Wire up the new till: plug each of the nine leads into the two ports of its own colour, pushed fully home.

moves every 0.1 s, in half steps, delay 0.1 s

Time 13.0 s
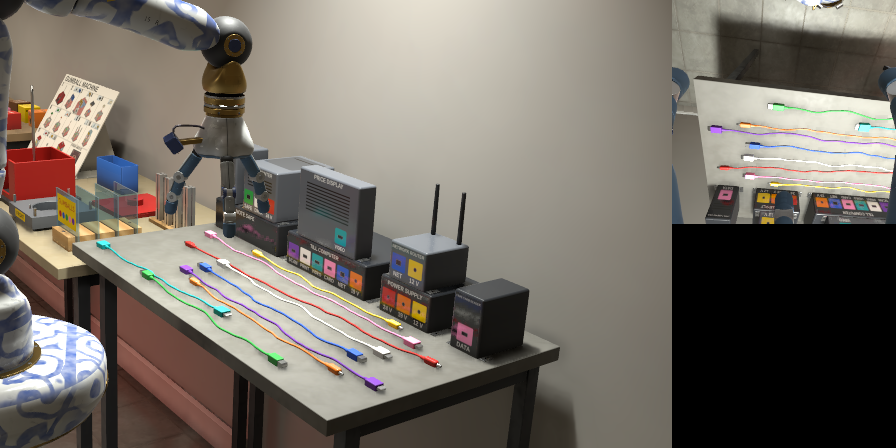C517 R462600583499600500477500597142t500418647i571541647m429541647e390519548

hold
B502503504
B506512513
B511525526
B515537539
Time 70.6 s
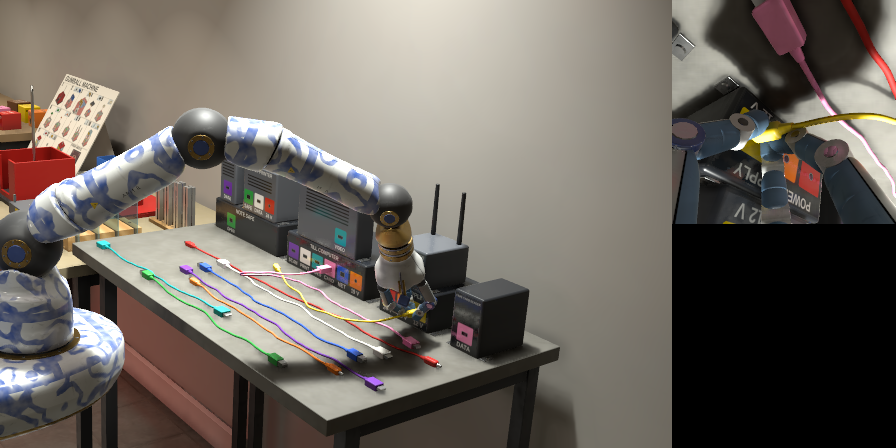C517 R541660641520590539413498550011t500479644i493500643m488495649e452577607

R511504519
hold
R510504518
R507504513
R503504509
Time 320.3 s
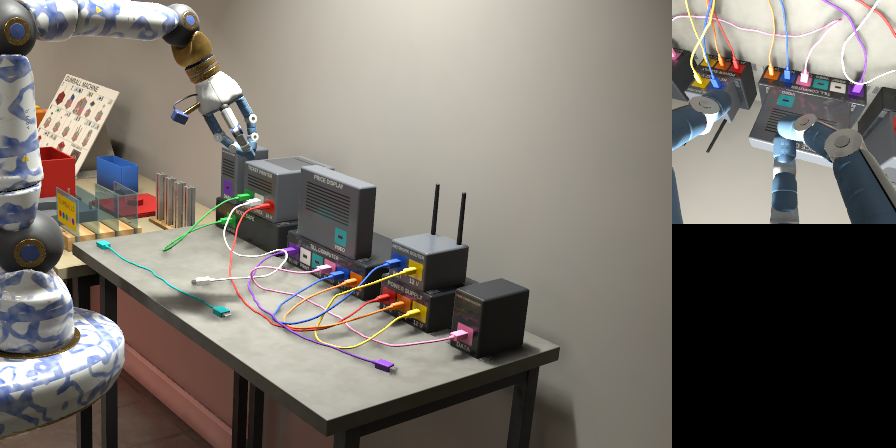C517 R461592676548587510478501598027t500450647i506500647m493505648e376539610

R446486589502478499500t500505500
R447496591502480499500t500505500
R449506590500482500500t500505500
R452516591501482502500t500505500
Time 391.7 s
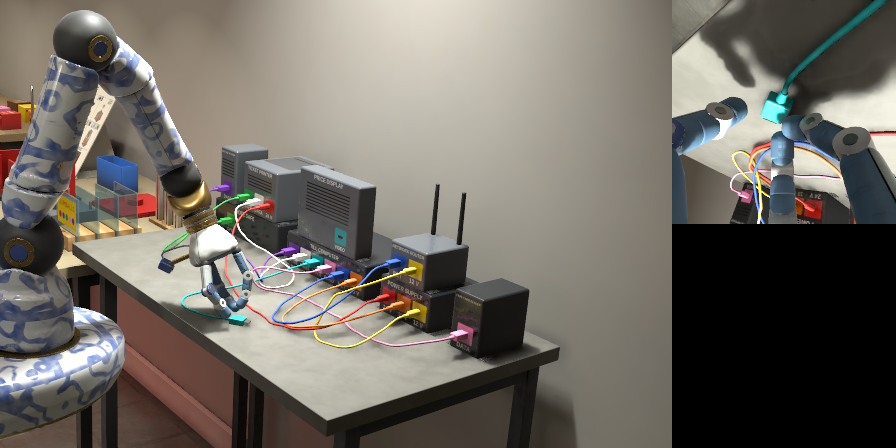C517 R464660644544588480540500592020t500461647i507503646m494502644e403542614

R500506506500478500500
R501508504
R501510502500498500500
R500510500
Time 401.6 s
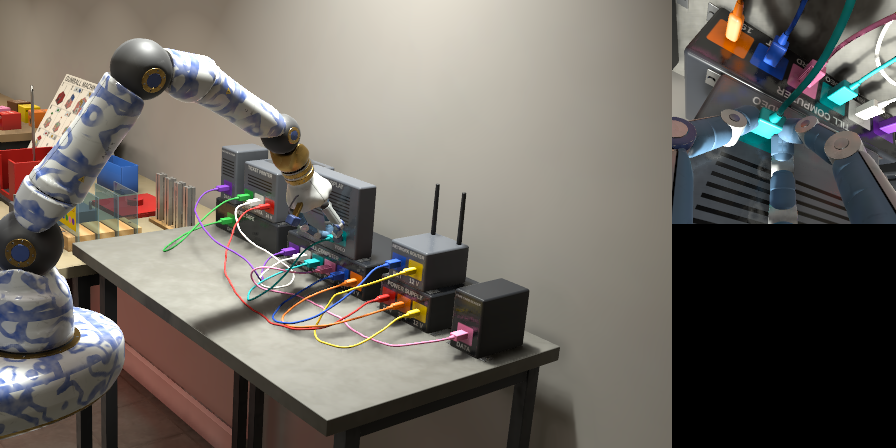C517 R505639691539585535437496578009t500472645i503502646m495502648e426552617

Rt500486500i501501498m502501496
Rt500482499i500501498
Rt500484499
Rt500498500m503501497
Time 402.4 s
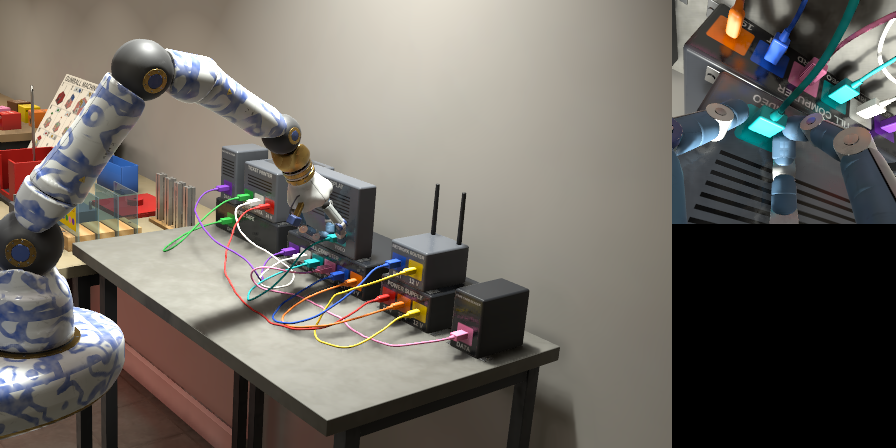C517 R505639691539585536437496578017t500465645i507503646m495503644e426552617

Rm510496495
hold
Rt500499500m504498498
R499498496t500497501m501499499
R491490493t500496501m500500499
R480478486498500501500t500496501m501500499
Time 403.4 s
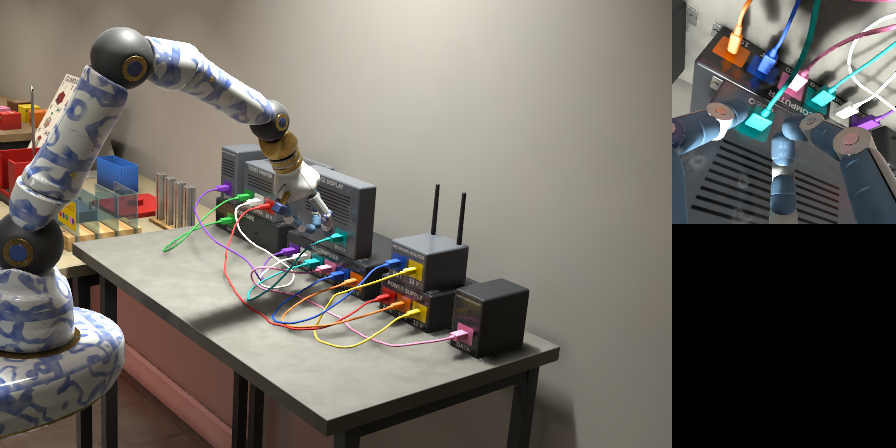C517 R494632683534589531437497578019t500461646i507503646m494503645e415546613

R431472448484500516500
R433470447483498517500
R433466449483498517500
R434468451485500518500
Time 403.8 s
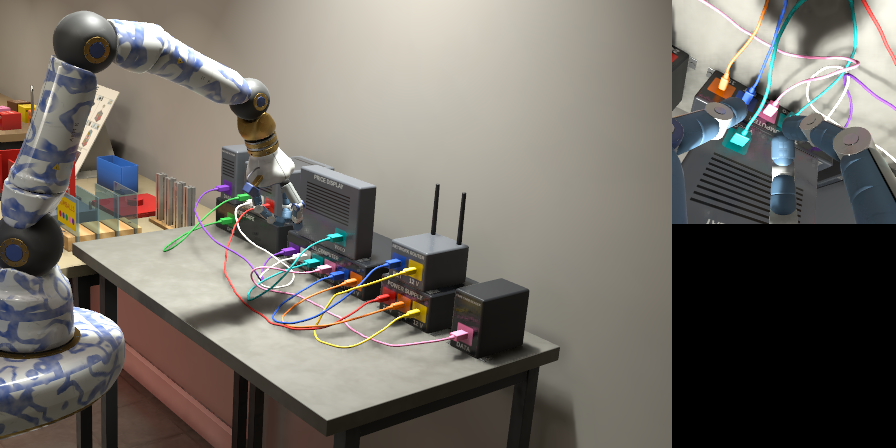C517 R479625671524595521437499578020t500461646i507503646m494503645e401541611

R440470455486500515500
R451476462488500513500
R462482471489500510500
R474488480493500509500
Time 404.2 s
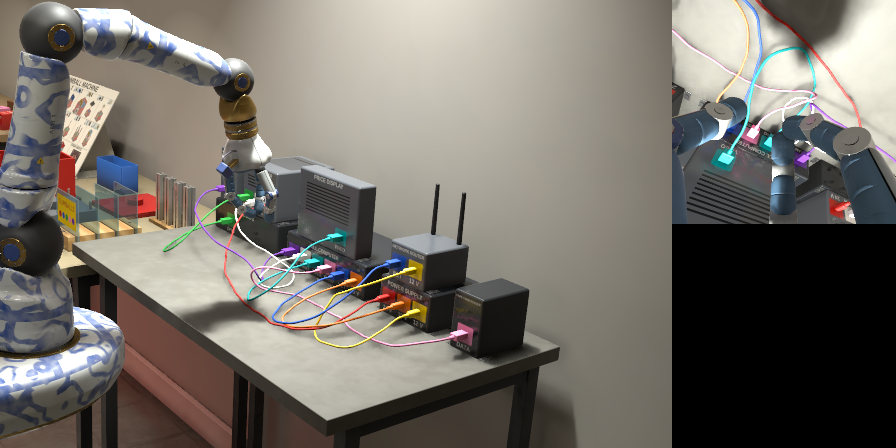C517 R468620663516598513437500578020t500461646i507503646m494503645e391539612

R485494488
hold
hold
hold
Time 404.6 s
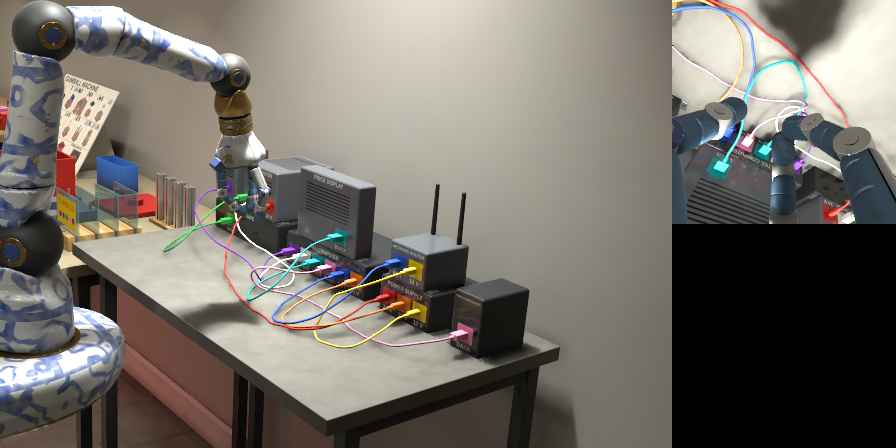C517 R466619662514598512437500578020t500461646i507503646m494503645e389539612

hold
hold
hold
hold
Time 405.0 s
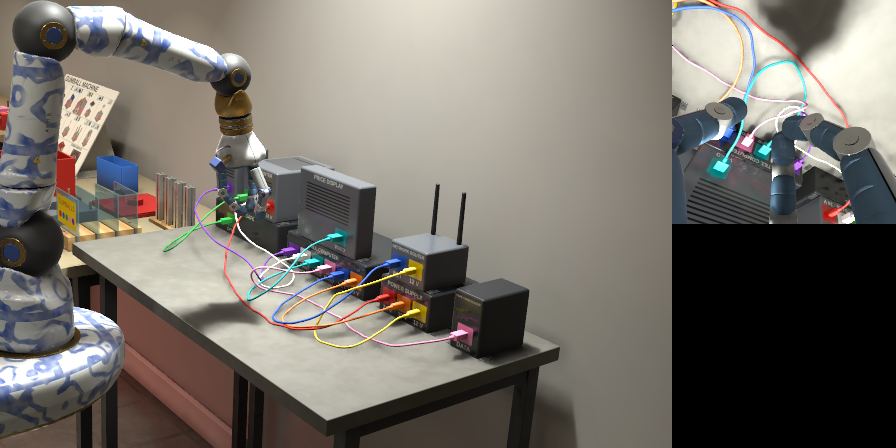C517 R466619662513598511437500578020t500461646i507503646m494503645e389539612

hold
hold
hold
hold
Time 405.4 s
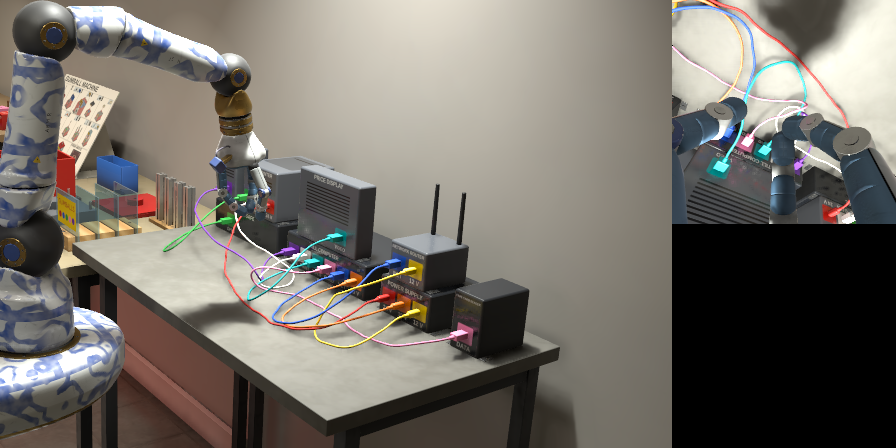C517 R466619662513598511437500578020t500461646i507503646m494503645e389539612

done
